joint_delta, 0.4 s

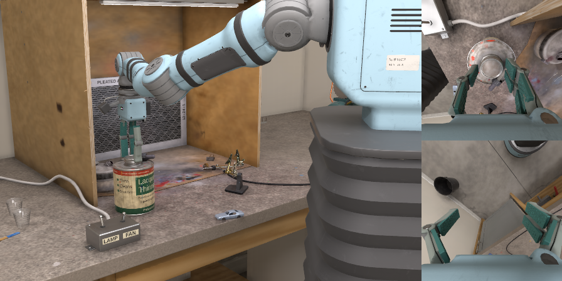R joints 68 21 46 9 -115 -16, 521 -387 1126, 0 0 -100, 0 100 0, 120. L joints 31 56 54 46 -98 -84, 348 591 1016, 0 0 -100, 82 58 0, 54. Torso joints 488. Camera -885 245 1353, 97 11 -23, 11 -99 0

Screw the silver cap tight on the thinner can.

R500500500500500500501 L503500495499500669500
